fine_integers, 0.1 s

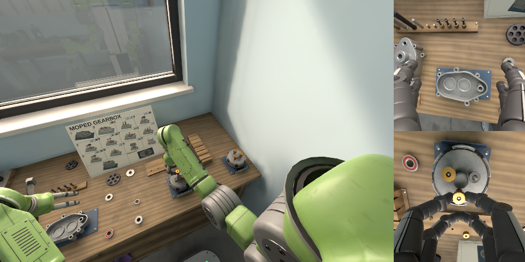R 512 -98 95, 0 0 -100, -12 99 0, 12, tips 18 -14 146, 18 14 146, -18 5 145, -18 -5 145. L 511 393 165, 40 14 -91, 3 -99 -15, 126, tips 18 74 147, 18 -74 147, -18 -74 147, -18 74 147. Base. Camera 106 -32 781, 64 -28 -72, -41 -91 0
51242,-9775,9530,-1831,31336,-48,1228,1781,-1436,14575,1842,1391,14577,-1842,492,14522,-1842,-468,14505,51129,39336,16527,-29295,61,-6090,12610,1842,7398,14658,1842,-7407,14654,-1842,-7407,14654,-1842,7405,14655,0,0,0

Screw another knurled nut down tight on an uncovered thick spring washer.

51321,-9927,9562,-445,31396,-55,0,1831,873,13395,1842,-1909,12713,-1842,-2543,12492,-1842,2619,12486,51147,39361,16509,-29300,62,-6073,12610,1842,7401,14657,1842,-7409,14653,-1842,-7409,14653,-1842,7408,14653,-8,-4,-1
